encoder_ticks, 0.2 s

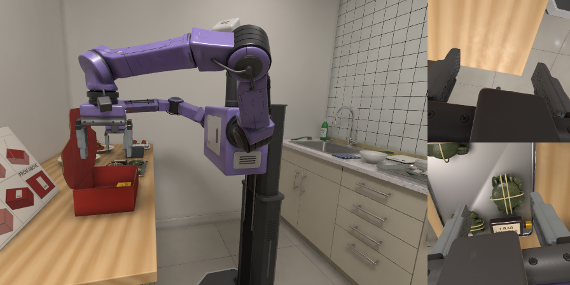R joints 118 58 59 82 -37 -101 -41, 555 -372 127, -1 12 -99, 100 1 0, 77. L joints 157 42 28 98 -14 -95 -35, 491 279 244, 0 -9 -100, -100 -1 0, 94. Torso joints 708. Base. Camera 387 890 379, -28 -94 -18, -96 28 3
3392,2710,2718,2978,1628,901,1581,77,3834,2520,2371,3162,1890,968,1648,94,708,0,0,2048

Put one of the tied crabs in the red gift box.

3358,2720,2711,2916,1618,921,1502,77,3834,2521,2370,3162,1890,968,1647,94,708,0,0,2048
